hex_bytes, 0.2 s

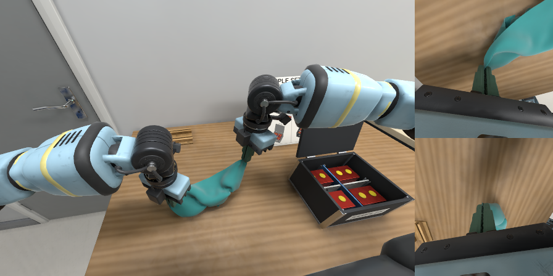R 123 350 312, -1 100 0, 47 1 -88, 2. L -99 407 197, 1 100 1, 90 0 -43, 2. Base. Head -11 41. Camera 480, 0 65 76, 100 0 0

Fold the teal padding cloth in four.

7C07656DC804801889FFF8586DF6797FE80599BFFF800800800800800
